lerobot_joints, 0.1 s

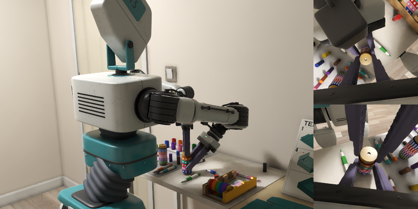R joints 76 14 -99 61 -52 86 69, 393 -8 40, -61 35 -71, 50 87 1, 41. L joints 93 12 -98 100 -89 82 -133, 392 -8 105, 0 0 -100, -65 -76 -1, 34. Torso joints 318. Base. Camera -676 -1018 618, 65 73 -20, 74 -67 -4
{"right_j1.pos": 75.9, "right_j2.pos": 14.4, "right_j3.pos": -98.8, "right_j4.pos": 60.5, "right_j5.pos": -52.3, "right_j6.pos": 85.7, "right_j7.pos": 69.1, "right_grip.pos": 32, "left_j1.pos": 93.1, "left_j2.pos": 12.2, "left_j3.pos": -98.4, "left_j4.pos": 99.8, "left_j5.pos": -88.5, "left_j6.pos": 82.0, "left_j7.pos": -133.1, "left_grip.pos": 27, "t1.pos": 317.6, "forward.pos": 0.0, "left.pos": 0.0, "turn_left.pos": 0.0}

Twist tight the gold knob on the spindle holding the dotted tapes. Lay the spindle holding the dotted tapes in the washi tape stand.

{"right_j1.pos": 75.8, "right_j2.pos": 14.3, "right_j3.pos": -98.8, "right_j4.pos": 60.3, "right_j5.pos": -52.3, "right_j6.pos": 85.9, "right_j7.pos": 69.0, "right_grip.pos": 28, "left_j1.pos": 93.1, "left_j2.pos": 12.2, "left_j3.pos": -98.4, "left_j4.pos": 99.7, "left_j5.pos": -88.5, "left_j6.pos": 82.0, "left_j7.pos": -133.2, "left_grip.pos": 36, "t1.pos": 317.9, "forward.pos": 0.0, "left.pos": 0.0, "turn_left.pos": 0.0}
